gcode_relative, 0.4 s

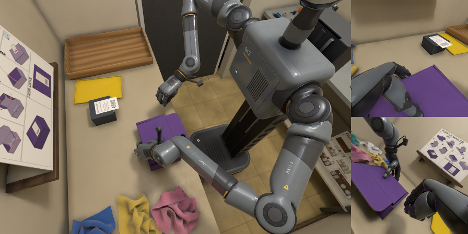R 428 -123 133, 31 11 -94, 87 36 33, 0, tips 16 41 123, 24 52 125, 6 51 124, -13 52 121. L 543 35 75, -31 -52 -79, -95 10 30, 90, tips 17 7 124, 28 -99 125, 6 -100 125, -17 -100 121. Base. Camera 545 345 857, -17 -46 -87, -96 29 4

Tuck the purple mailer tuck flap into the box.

T1 G91 G1 X-0.9 Y13.2 Z0.2 A0.0 B0.5 C-0.9 S0.0
T2 G91 G1 X0.0 Y0.0 Z0.0 A0.0 B0.0 C0.0 S89.8
T2 M100 (thumb) 0.2 -1.2 -0.9
